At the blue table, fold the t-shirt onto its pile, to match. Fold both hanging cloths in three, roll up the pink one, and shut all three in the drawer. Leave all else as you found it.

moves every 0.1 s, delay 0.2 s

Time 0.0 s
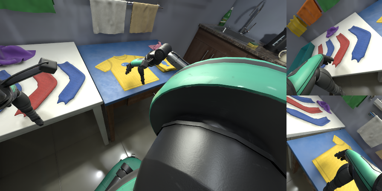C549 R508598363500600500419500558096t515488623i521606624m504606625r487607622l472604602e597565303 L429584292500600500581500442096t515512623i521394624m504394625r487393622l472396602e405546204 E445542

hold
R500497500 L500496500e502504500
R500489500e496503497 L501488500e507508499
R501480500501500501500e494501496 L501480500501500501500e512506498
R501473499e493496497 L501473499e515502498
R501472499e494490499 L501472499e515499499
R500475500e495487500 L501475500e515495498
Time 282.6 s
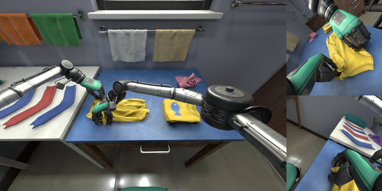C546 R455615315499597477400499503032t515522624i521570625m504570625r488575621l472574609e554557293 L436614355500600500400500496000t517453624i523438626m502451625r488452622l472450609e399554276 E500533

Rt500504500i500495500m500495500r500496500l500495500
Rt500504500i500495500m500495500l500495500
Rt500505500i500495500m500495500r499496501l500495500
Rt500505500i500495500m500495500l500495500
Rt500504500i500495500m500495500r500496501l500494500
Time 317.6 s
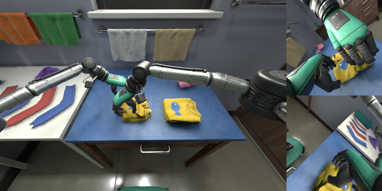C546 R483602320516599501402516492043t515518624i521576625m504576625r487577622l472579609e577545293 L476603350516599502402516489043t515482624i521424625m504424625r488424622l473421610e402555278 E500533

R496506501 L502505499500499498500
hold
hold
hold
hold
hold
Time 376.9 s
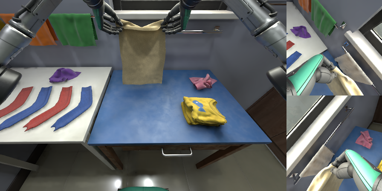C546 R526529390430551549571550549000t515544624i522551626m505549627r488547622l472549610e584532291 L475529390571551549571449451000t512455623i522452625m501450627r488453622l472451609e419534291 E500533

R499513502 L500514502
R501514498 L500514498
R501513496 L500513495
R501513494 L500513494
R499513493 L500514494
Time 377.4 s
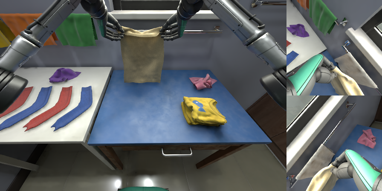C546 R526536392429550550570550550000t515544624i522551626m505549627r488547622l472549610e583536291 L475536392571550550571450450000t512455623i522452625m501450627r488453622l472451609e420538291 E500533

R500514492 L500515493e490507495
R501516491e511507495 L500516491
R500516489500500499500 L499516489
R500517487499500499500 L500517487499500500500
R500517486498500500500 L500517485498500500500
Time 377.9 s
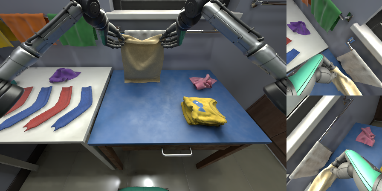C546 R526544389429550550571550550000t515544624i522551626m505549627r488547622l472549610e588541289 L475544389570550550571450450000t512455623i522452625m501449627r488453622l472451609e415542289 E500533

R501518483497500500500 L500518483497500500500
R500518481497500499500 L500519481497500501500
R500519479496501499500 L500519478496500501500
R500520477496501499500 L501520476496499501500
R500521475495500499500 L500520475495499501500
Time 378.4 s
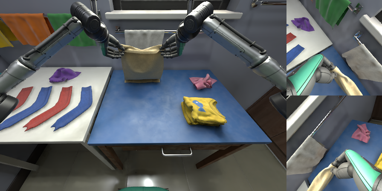C546 R526553381430553548571551548000t515544624i522551626m505549627r488547622l472549610e593545285 L475553380570552549572449452000t512455623i522452625m501449627r488453622l472451609e410548285 E500533

R500521473495500499500e513505490 L500522474495500501500e488506490
R500521471495500499500e513504490 L500522472494500501500e487505489
R500522469494501499500e513505489 L500523469494499501500
R500523468493501499500 L500523467494499500500
R500522470494500500500 L500522469494500500500
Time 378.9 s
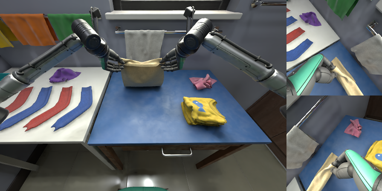C546 R526565367432557545573554543000t515544624i522551626m505549627r488547622l472549610e599549281 L475565367568557545573446458000t512455623i522452625m501449627r488453622l472451609e404552280 E500533

R500515480496500500500 L500514480495500500500
L500505492
hold
hold
hold
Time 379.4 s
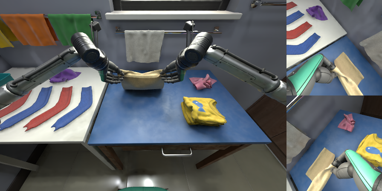C546 R526572357432561541573556538000t515544624i522551626m505549627r488547622l472549610e604552277 L475572357568561541573443462000t512455623i522451625m501449627r488453622l472451609e399555276 E500533

hold
R500499499
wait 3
Lm504515492
hold
hold
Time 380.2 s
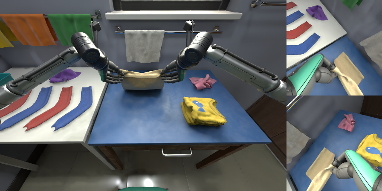C546 R526572357432561541573556538000t515544624i522551626m505549627r488547622l472549610e604552277 L475572357568561541573443462000t512454623i522452625m501449627r488453622l472451609e399555276 E500533

hold
hold
hold
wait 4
R500511487498500499500 L500511487498500501500
R500523475495501499500 L500523475496500501500
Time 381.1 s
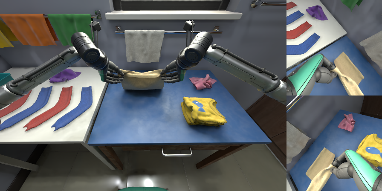C546 R526572357432561541573556538000t515544624i522551626m505549627r488547622l472549610e604552277 L475572357568561541573443462000t512454623i522452625m505447629r488453622l472451609e399555276 E500533

R500529468494501499500 L500529468494499501500
R500527469494501499500 L500527468494499501500
R501526470494500499500e509504489 L500526470494500502500e491504489
R501525472494500499500 L500526471494500501500
R500524473494500499500 L500524473495500501500
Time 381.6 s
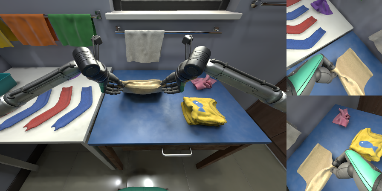C546 R526582346433564538575558533000t515544624i522551626m505549627r488547622l472549610e607556273 L475582346567564538574442467000t512454623i522452625m505447629r488453622l472451609e396558272 E500533

R500523473495500499500 L500523473495499501500
R500521474495500499500 L500520475495500501500
R501520475495500499500 L500520475494500501500
R500518477495500499500 L500518476495500501500
R501517478495501499500 L499517478495499501500
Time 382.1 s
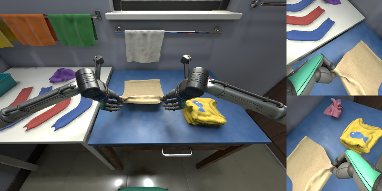C546 R526594333434568533576559528000t515544624i522551626m505549627r488547622l472549610e611558267 L475594333565568533576441472000t512454623i522451625m505447629r488453622l472451609e392561266 E500533

R500514480496501499500 L499515479496500501500
R501513480496500499500 L500513481496500500500
R500512481496500499500e504499495 L500511482496500500500e496499495
R501511482496500500500 L500510482496500501500
R500509484496500500500 L499510483496500501500
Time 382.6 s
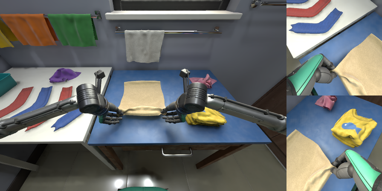C546 R526603321436572527577560523000t515544624i522551626m505549627r488547622l472549610e612561264 L475603320564571527576440477000t512454623i522451625m505447629r488453622l472451609e390563262 E500533

R501510484496500499500 L499510484496500501500
R500509485496500499500 L499509485496500501500
R501508486497500499500 L499508485497500501500
R501507486497500499500 L500506486497500500500
R501505487497500499500 L500505487497500500500
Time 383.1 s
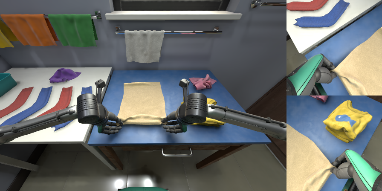C546 R527609312437574523577560519000t515544624i522551626m505549627r488547622l472549610e613561262 L475609312563574523577439482000t512454623i522451625m505447629r488453622l472451609e389564260 E500533

R501504488497500500500 L499504489497499501500
R501503490497500500500 L499503490497500501500
R501502494
hold
hold
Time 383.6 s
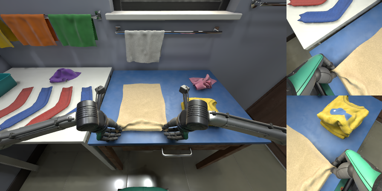C546 R527612306437575519578561516000t515544624i522551626m505549627r488547622l472549610e614562260 L475612306563575519578439485000t512454623i522451625m505447629r488453622l472451609e388564258 E500533

hold
L500500499
hold
Rt505531483i497480491m500490494r500502500l500502500 L499500499t508471484i497518491m500515491r499498500l500498500
R501499499t502513493i499494496m499502497r499508501l498509501 Lt505489494i498502498m499502496r499492500l499492501
R501499498t501491499i500509499m499513498r500515501l499517500 L498499499t504511500i499488500m500492497r499480502l499485501
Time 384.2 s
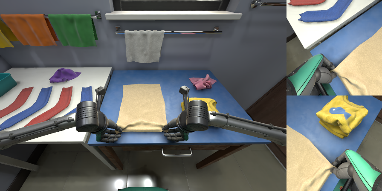C546 R527612305437576518578561516000t515544624i522551626m505549627r488547622l472549610e614562260 L475612305563576518578439485000t512454623i522451625m505446629r488453622l472451609e388564258 E500533

R502499498t500483500i499514500m499520501r500519501l500517500 L498498498t505519502i500483500m501486499r500486500l500485500
Rt501481502i498515500m500515500r501512500 Lt506522503i500482500m501488498r501492499
R501498499t500488502i499509500m500507500r500506499l501505499 L499498499t502513502i500490500m501494499r501496499l501493499
R501498499t500497500m500500499r500501499l501502499 L499499499t500504500i500498500m500499499
R501498498i500499500 L499499498t499499500m500501500
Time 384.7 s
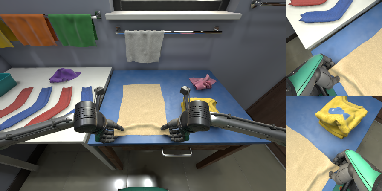C546 R528612305437576518578561516025t515527624i521567626m504567626r488567622l472568610e615562260 L474612305563576518578439485025t516473624i521433625m504432626r487436622l472434609e388564258 E500533

R501499498t500501500 L499499498
hold
hold
hold
R506499500 L495499500
R511497499 L490497499
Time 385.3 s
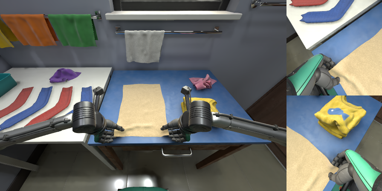C546 R528611304437576518578561515025t515527624i521567626m504567625r487567622l473569609e615561259 L474611304563576518578439485025t515473625i521433625m504433625r488433622l472431609e387564257 E500533

R513496499 L487496498
R512496499501500500500 L487497498
R510497500 L490497499
R507497500 L493497500
R504497500500499499500 L496496501
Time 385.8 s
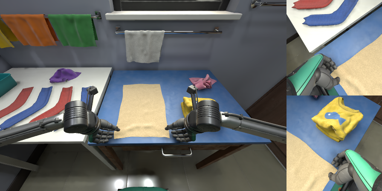C546 R533610304437576519578561516025t515527624i521567626m504567625r487567622l473569609e619559255 L469610304563576519578439485025t515473625i521433625m504433625r488433622l472431609e384560253 E500533

R501496500499497499500 L499496501500502501500
R500495500499495497500 L500495501500506503500
R500495501499493496500 L500495501500508504500
R500495502500490495500 L500495501499510505500
R500494502500487494500 L500495501499512506500
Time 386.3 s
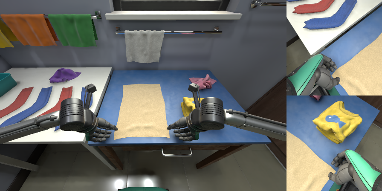C546 R535608304439578515579558519025t515527624i521567626m504567625r487567622l473569609e620557254 L467608304562577515579441481025t515473625i521433625m504433625r488433622l472431609e383559252 E500533

R500494502500486493500 L500495502500514507500
R500494502500485493500e496496510 L500494502500516507500e504496510
R499495502500484492500e496495510 L501494502500517508500e504496511
R499495502500483492500 L501494502500517508500
R498494502501482492500 L501495502501517509500
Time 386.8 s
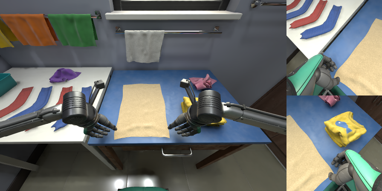C546 R535605304446584501578550538025t515527624i521567626m504567625r487567622l473569609e618556258 L467605304554584501578450463025t515473625i521433625m504433625r488433622l472431609e384558256 E500533

R499496501502482491500 L501496502502517509500
R499496501502483491500 L501496502502517508500
R498497501502484492500 L502496502502517508500
R498497501503484493500 L502497502503516507500
R499498501503485493500 L501498501503515507500
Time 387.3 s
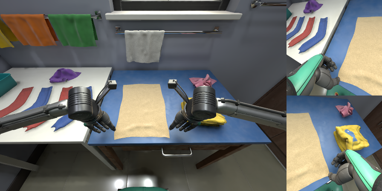C546 R535604305461591489570537561025t515527624i521567626m504567625r487567622l473569609e615555262 L467604304540591488570462439025t515473625i521433625m504433625r488433622l472431609e387557261 E500533

R499499501503486494500 L501499500503514506500
R498499501503487495500 L502499500503513506500
R497500500503487495500 L503500501503513505500
R497500500504487495500 L503500500503513505500
R497500500504487495500 L503500500504513505500
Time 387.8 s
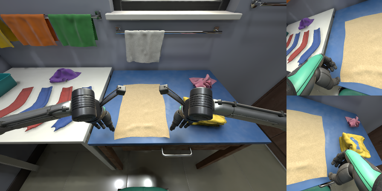C546 R535603305474596485555527579025t515527624i521567626m504567625r487567622l473569609e614555265 L467603305525596485556473421025t515473625i521433625m504433625r488433622l472431609e389557263 E500533

R497500501504488495500 L504500500504513505500
R496501500504488495500 L504501500504512504500
R495502500504487496500 L504502500504512504500e500497502
R495502500505487496500e500497502 L505502501504512504500
R495502500505487496500 L505502500504513504500
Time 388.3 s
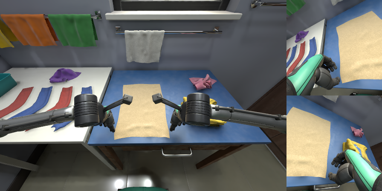C546 R534604305486598487540518590025t515527624i521567626m504567625r487567622l473569609e613555266 L468604305515598486540482410025t515473625i521433625m504433625r488433622l472431609e389557264 E500533

R495501500505488497500 L506502500505513503500
R494502499505488497500 L506502500505513503500
R494503500505488497500 L506503500505512503500
R494504500505487497500 L506503500505512503500
R494504500505487497500 L506504499505512503500
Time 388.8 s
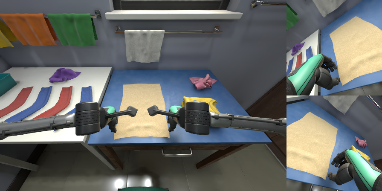C546 R531605306495600494517507598025t515527624i521567626m504567625r487567622l473569609e613554266 L471605306505600493518492402025t515473625i521433625m504433625r488433622l472431609e389556265 E500533

R495504499505488498500 L505504499505512502500
R497503499503493499500 L503503500504508501500
L501501500
L500500500500500500500
R500499501
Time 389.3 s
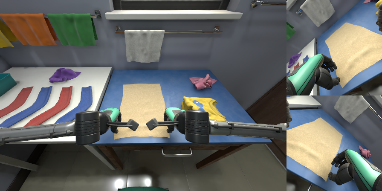C546 R529607306500600500500500600025t515527625i521567626m504567625r487567622l473569609e614554265 L473607306500600500500500400025t515473625i521433625m504433625r488433622l472431609e389557264 E500533

hold
R499501498 L501501497
R498505493 L502505492
R497508490 L502508488
R497509490 L502509488
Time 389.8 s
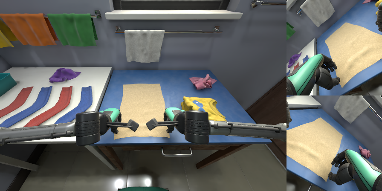C546 R529607305500600500500500600025t515527624i521567626m504567625r487567622l473569609e614554265 L473607305500600500500500400025t515473625i521433625m504433625r488433622l472431609e389557264 E500533

R497509491 L502509490
R498509493 L502509493
R499508495 L501508495
R500508496 L500508497e500499500
R500508498 L500507498
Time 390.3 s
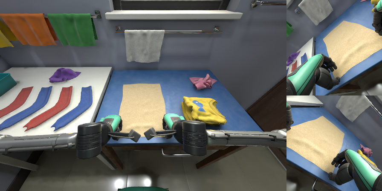C546 R527612301500600500500500600025t515527624i521567626m504567625r487567622l473569609e613557265 L474612300500600500500500400025t515473625i521433625m504433625r488433622l472431609e389560263 E500533

R500507499 L500507498
R500507499 L500507498
R500507499 L499507499
R500505499 L500505499
hold
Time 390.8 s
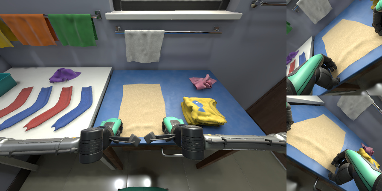C546 R527616300500600500500500600025t515527624i521567626m504567625r487567622l473569609e613559264 L474616299500600500500500400025t515473625i521433625m504433625r488433622l472431609e389560262 E500533

R500502499
Re500497502
Ri501501500
Lt501500500
Rt500503500i500497500m500498501r500497500l500498500 Lt501497500i500502500m500502500r500504500l500503500
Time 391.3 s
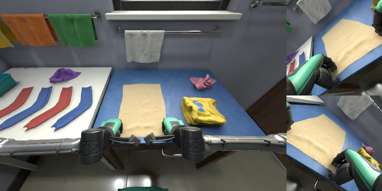C546 R527616300500600501500499600025t515527624i521566626m504567625r487567622l473569609e612559265 L474616300500600500500500400025t515473624i521433625m504433625r488433622l472431609e389561262 E500533

Rt500505500i500495500m500496500r500495500l500495500 Lt500495500i500504500m500505500r500506500l500505500
Rt500505500i500495500m500495500r500495500 Lt500495500r500506500l500505500
Rt500505500i500494500m500495500r500495500l500495500 Lt500494500i500504500m500505500r500506500l500505500
Rt500505500i500495500m500496500r500495500l500496500 Lt500494499i500504500m500505500r500506500l500505500
Rt500505500i500494500m500495500r500495500l500496500 L499503501t501493499i500504500m500505500r500506500l500505500
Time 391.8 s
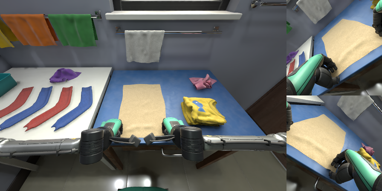C546 R527616300500600500500500600016t515531625i521562625m504562625r487562622l473565609e612559265 L474616299500600500500500400019t515471625i521437625m504438625r488439622l472436609e389561262 E500533

Rt500505500i500494500m500495500r500495500l500496500 Lt501493499i500504500m500505500r500506499l501505500
Rt500506500i500494500m500495500r500495500l500496500 Li500504500m500505500r500506499l501505500
Rt500506499i500494499m500495500r500494500l500496500 Lt500495500i500504500m500505500r500506500l500505500
Rt500506499i500493499m500495500r500494500l500495500 Lt500496500i500504500m500505500l500505500
Rt500507500i500493499m500495500r500494500l500495500 Lt500496500i500504500m500505500r500504500l500505500
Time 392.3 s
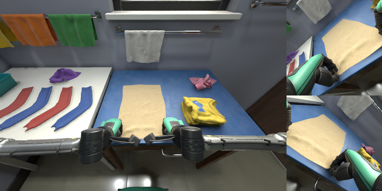C546 R527616300499600501500499600003t515537625i521555626m504556625r487555622l473559609e612559265 L474616300500600500500500400007t515465624i521442625m504444625r488448621l473443609e389561262 E500533

Rt500503499l500495500 Lt500495500i500504500m500505500l500505500
Rt501518494i499491497m500495498l500495500 Lt499494500i500505500m500501500
Rt503532485i498483493m501491495 L500503499i500505500
Rt505542477i497478489m501488493 Lt500498499i500506499
Rt505540478m501488494 Lt501483494i499509497m500506498
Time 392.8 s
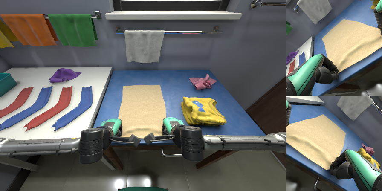C546 R527616300500600500500500600000t515538626i522550626m504553626r487548622l472551609e612559265 L474616300500600501500501400000t515462626i521447626m504449626r488453622l472450609e389561262 E500533

Lt503469486i498516493m501510496
Rt505537479 Lt505459477i497521489m501513493
Lt505461478
Lm501512494
Lt506467481
